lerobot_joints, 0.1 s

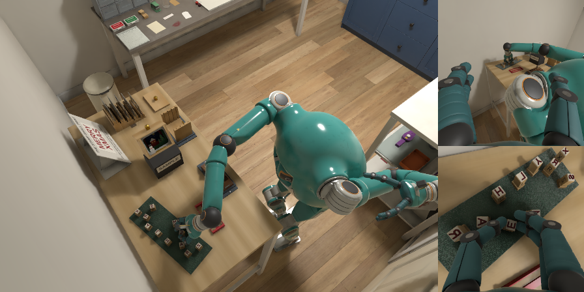R joints 123 7 -80 48 -117 89 -21, 643 105 41, 53 -24 -82, -10 -97 22, 13, tips 0 -16 146, 12 13 146, -12 15 147. L joints -44 -4 133 128 5 92 -126, 0 302 311, 94 -32 -9, -32 -95 -2, 126, tips 0 75 145, 12 -74 147, -12 -74 147. Torso joints 403. Base. Camera 586 529 1245, -16 -53 -84, -94 33 -3
{"right_j1.pos": 123.2, "right_j2.pos": 7.4, "right_j3.pos": -79.5, "right_j4.pos": 48.2, "right_j5.pos": -117.3, "right_j6.pos": 89.3, "right_j7.pos": -20.7, "right_grip.pos": 10, "right_thumb_x.pos": 0.0, "right_thumb_y.pos": -15.8, "right_thumb_z.pos": 145.8, "right_index_x.pos": 11.5, "right_index_y.pos": 13.4, "right_index_z.pos": 146.3, "right_middle_x.pos": -11.5, "right_middle_y.pos": 15.2, "right_middle_z.pos": 146.9, "left_j1.pos": -43.7, "left_j2.pos": -4.2, "left_j3.pos": 133.3, "left_j4.pos": 128.5, "left_j5.pos": 4.6, "left_j6.pos": 91.8, "left_j7.pos": -126.2, "left_grip.pos": 100, "left_thumb_x.pos": 0.0, "left_thumb_y.pos": 75.1, "left_thumb_z.pos": 145.5, "left_index_x.pos": 11.5, "left_index_y.pos": -74.1, "left_index_z.pos": 146.5, "left_middle_x.pos": -11.5, "left_middle_y.pos": -74.1, "left_middle_z.pos": 146.5, "t1.pos": 402.7, "forward.pos": 0.0, "left.pos": 0.0, "turn_left.pos": 0.0}

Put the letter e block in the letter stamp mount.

{"right_j1.pos": 123.5, "right_j2.pos": 7.5, "right_j3.pos": -79.4, "right_j4.pos": 48.2, "right_j5.pos": -117.2, "right_j6.pos": 89.6, "right_j7.pos": -20.9, "right_grip.pos": 0, "right_thumb_x.pos": 0.0, "right_thumb_y.pos": -8.1, "right_thumb_z.pos": 142.8, "right_index_x.pos": 11.5, "right_index_y.pos": 10.6, "right_index_z.pos": 144.8, "right_middle_x.pos": -11.5, "right_middle_y.pos": 8.1, "right_middle_z.pos": 144.4, "left_j1.pos": -43.7, "left_j2.pos": -4.2, "left_j3.pos": 133.3, "left_j4.pos": 128.5, "left_j5.pos": 4.6, "left_j6.pos": 91.8, "left_j7.pos": -126.2, "left_grip.pos": 100, "left_thumb_x.pos": 0.0, "left_thumb_y.pos": 75.2, "left_thumb_z.pos": 145.4, "left_index_x.pos": 11.5, "left_index_y.pos": -74.1, "left_index_z.pos": 146.5, "left_middle_x.pos": -11.5, "left_middle_y.pos": -74.1, "left_middle_z.pos": 146.5, "t1.pos": 402.7, "forward.pos": 0.1, "left.pos": -0.2, "turn_left.pos": 0.0}
